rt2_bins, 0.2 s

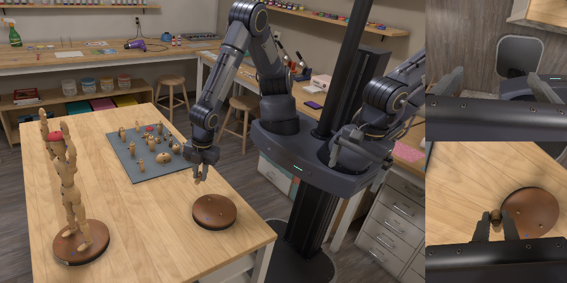R 459 -120 98, 0 0 -100, -52 86 0, 20. L 240 255 265, 0 0 -100, 0 -100 0, 110. Base. Camera 923 499 707, -54 -66 -52, -80 60 7

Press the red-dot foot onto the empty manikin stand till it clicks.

0 128 139 127 128 128 99 255 128 128 128 128 128 128 0 128 128 128
